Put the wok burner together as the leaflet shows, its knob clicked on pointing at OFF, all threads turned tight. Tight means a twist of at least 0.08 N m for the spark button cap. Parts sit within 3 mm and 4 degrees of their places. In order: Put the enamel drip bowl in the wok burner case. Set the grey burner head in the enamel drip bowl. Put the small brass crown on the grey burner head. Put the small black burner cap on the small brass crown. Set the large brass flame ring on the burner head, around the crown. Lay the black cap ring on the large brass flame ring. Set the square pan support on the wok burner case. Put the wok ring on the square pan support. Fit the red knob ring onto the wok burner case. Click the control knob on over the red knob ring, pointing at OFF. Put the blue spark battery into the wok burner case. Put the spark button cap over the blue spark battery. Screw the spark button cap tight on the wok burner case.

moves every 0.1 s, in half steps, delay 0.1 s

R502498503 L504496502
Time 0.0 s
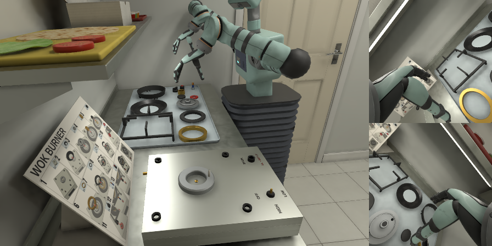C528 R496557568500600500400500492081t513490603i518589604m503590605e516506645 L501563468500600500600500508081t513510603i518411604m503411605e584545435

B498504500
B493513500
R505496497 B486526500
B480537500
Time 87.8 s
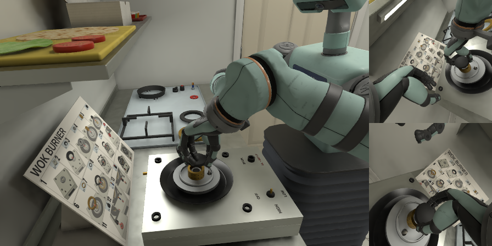C528 R503591378499600500402500482046t513509605i520567606m505567606e534563455 L504568345501600500586499450018t512476604i519446606m506446605e586546303

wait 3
R501496506
R502496508
hold
hold
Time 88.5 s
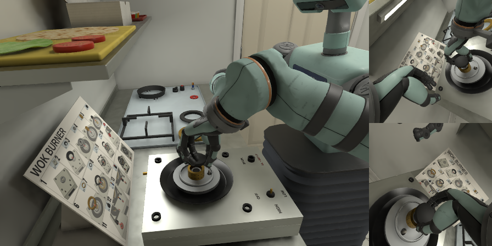C528 R502592379499600500402500483046t513509605i520567606m505567606e533564456 L504568345501600500586499449018t512476604i519446606m506446605e586546303

hold
R502498503
R502504503
R501506502
R501506502
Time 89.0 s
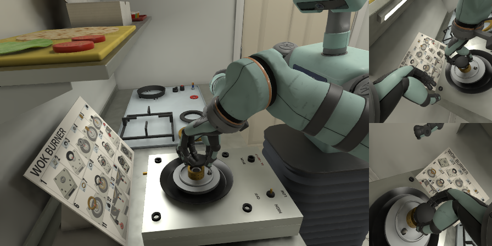C528 R502593379499600500402500482046t513509605i520567606m505567606e533564456 L504568345501600500586499450018t512476604i519446606m506446605e586546303

R500506504
R500506504
R502508503
R504508502
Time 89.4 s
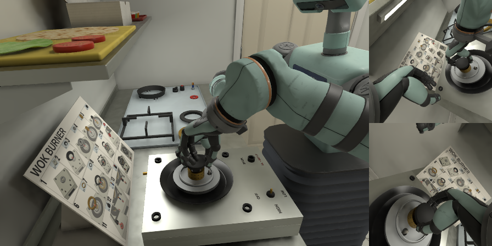C528 R502596379499600500402500483046t513509605i520567606m505567606e533566457 L504568345501600500586499449018t512476604i519446606m506446605e586546303

R504506502
R502506503
R502504503
hold
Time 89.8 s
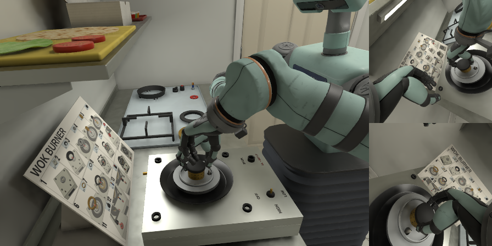C528 R502598379499600500402500483046t513509605i520567606m505567606e534567457 L504568345501600500586499450018t512476604i519446606m506446605e586546303

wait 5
R503496501
hold
R503496501
hold
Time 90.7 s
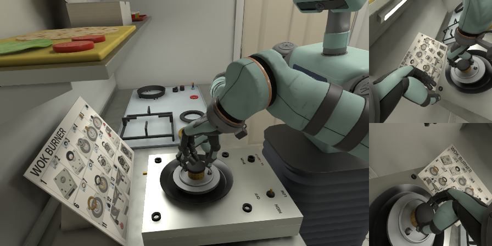C528 R502598378499600500402500483046t513509605i520567606m505567606e534567456 L504568345501600500586499449018t512476604i519446606m506446605e586546303

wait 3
Rt500508500i499496500m500496499
Rt499500500i500499500m500499500
Rt500499500i500501500m500501500
Rt500499500i500502500m500502500
Rt500499500i500503500m500503500
Rt500498500i500503500m500503500
Rt500494500i500508500m500508500
Rt500496500
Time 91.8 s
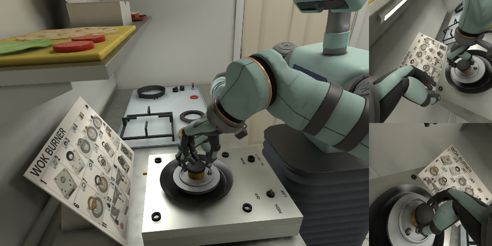C528 R502598378499600500402500483053t512505605i520571606m505571606e534567456 L504568345501600500586499450018t512476604i519446606m506446605e586546303

hold
hold
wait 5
R502494503
R502488503
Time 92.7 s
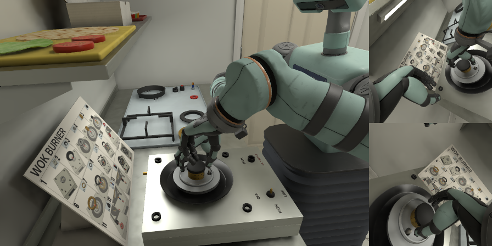C528 R502597378499600500402500483063t512502605i520577606m505577606e534567456 L504568345501600500586499449018t512476604i519446606m506446605e586546303

R504480502
R501470506
R500460512
R493466532500506500500
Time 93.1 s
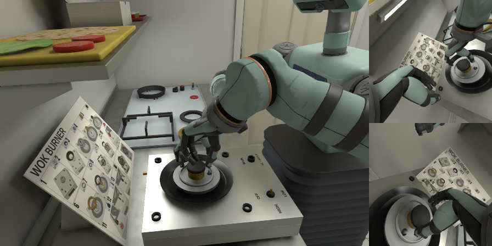C528 R502592379499600500402499483063t512502605i520577606m505577606e533564457 L504568345501600500586499449018t512476604i519446606m506446605e586546303

R483488563497512499500
R474514587499516498500
R471532598500516500500
R470542600500518500500
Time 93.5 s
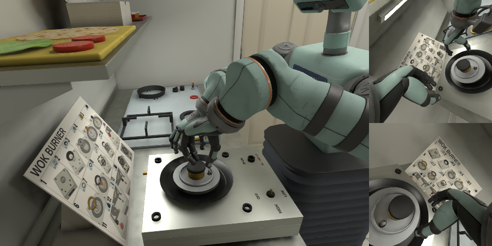C528 R496594396499600499400499493063t512502605i520577606m505577606e529569471 L504568345501600500586499449018t512476604i519446606m506446605e586546303

R471544602502518499500
R470544600502518499500
R470544600500518500500
R474542594500518500500
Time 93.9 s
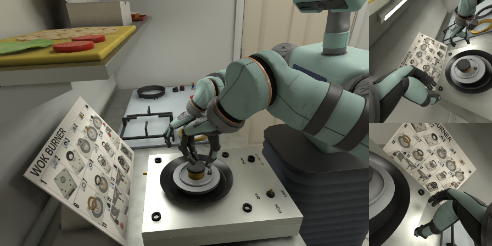C528 R489604418500600499400500507063t512502605i520577606m505577606e528577489 L504568345501600500586499450018t512476604i519446606m506446605e586546303

R478538585502516499500
R481532567502512499500
R487524545500508500500
R493514527
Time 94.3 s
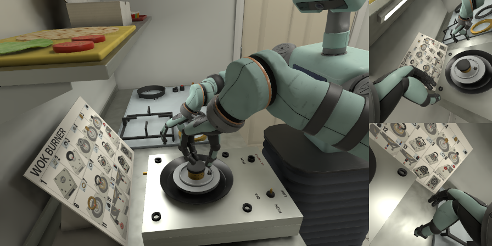C528 R485612433500600499401500516063t512502605i520577606m505577606e530581500 L504568345501600500586499449018t512476604i519446606m506446605e586546303

R500506512500502500500
hold
hold
hold
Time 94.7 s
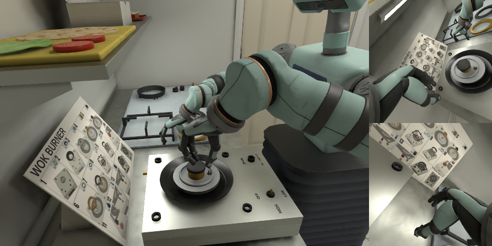C528 R484613434500600499401500517063t512502605i520577606m505577606e530582501 L504568345501600500586499450018t512476604i519446606m506446605e586546303

hold
hold
R501496502
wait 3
B498497500
B493488501
B487475501
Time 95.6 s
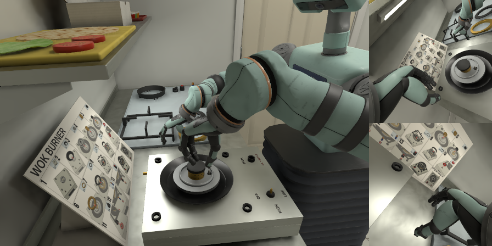C528 R484613434500600500401500517063t512502605i520577606m505577606e531581503 L504569345501600500586499450018t512476604i519446606m506446605e587546305

B480463501
B475454502
B473450502
B474451502
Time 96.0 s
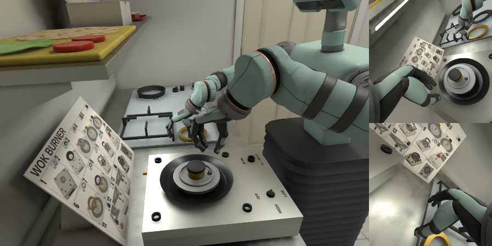C528 R492613453500600499401500517063t512502605i520577606m505577606e539582523 L513568364501600499587499450018t512476604i519446606m506446605e596546324

B476455502
B480463501
B486473501
B493486500
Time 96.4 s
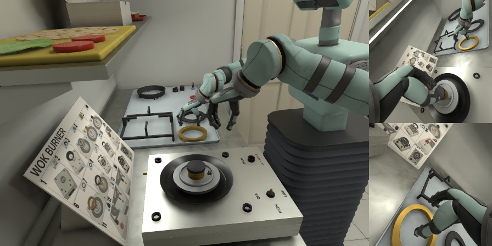C528 R501613472500600499401500516063t512502605i520577606m505577606e546581539 L521568384501600499587499450018t512476604i519446606m506446605e604546342

R500498493
hold
hold
hold
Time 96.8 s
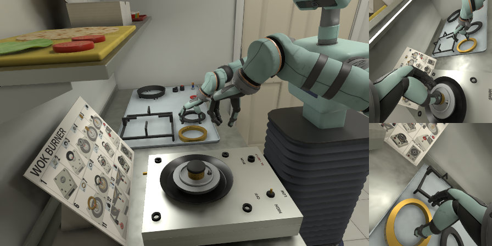C528 R501614472500600500401500516063t512502605i520577606m505577606e547581540 L521569384501600500587499450018t512476604i519446606m506446605e604546343

hold
hold
hold
hold
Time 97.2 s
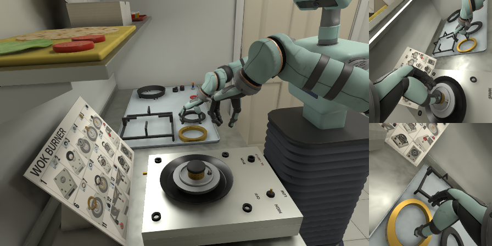C528 R501613473500600499401500516063t512502605i520577606m505577606e547581541 L522568385501600499587499450018t512476604i519446606m506446605e604546343

hold
hold
hold
hold
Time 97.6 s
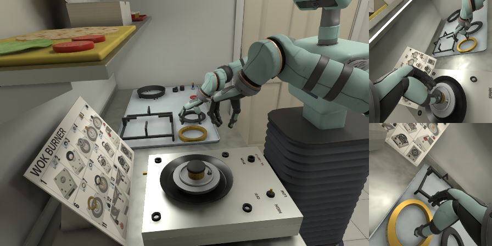C528 R501613473500600499401500516063t512502605i520577606m505577606e547581541 L522569384501600500587499450018t512476604i519446606m506446605e604546343

Rt500499500i500501500
R504502502t500504500i500495500m500494500
R504506502t500510500i500490500m500488500
R504510502i500490500m500488500
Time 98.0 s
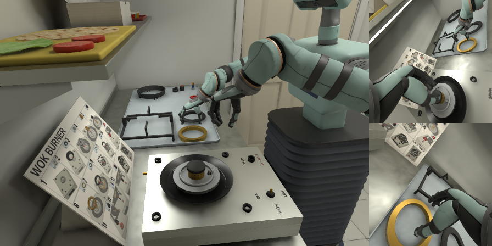C528 R501614473500600499401500516058t512503605i520574606m505573606e547582541 L522568385501600500587499450018t512476604i519446606m506446605e604546343

R505514504t500509500i500490500
R506516506t500509500i500495500m500494500
R506516506t500502500i500494500
R505518504t500503500
